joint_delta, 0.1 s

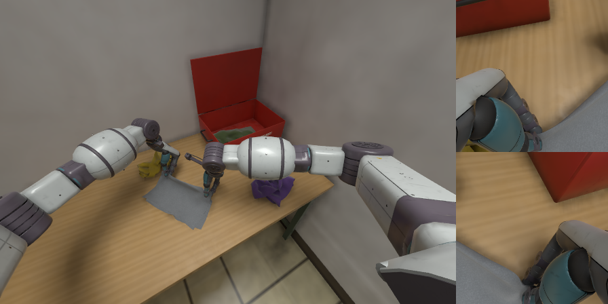R joints 67 36 -85 108 50 -81 109, 558 -20 861, -31 35 -88, 76 -47 -45, 0, tips 20 44 154, 31 61 155, 5 60 154. L joints 65 31 -67 73 70 -78 -10, 706 156 862, -39 27 -88, -57 68 46, 0, tips 22 -47 154, 29 -64 155, 7 -60 154. Torso joints 563. Base. Head -12 45. Camera 115 -17 1546, 69 -15 -71, -21 -98 0

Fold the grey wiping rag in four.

R493504503474509522476500t504532487i498480491m501491495 L503475493462491503491500t504468487i500523490m500509495 B500500500
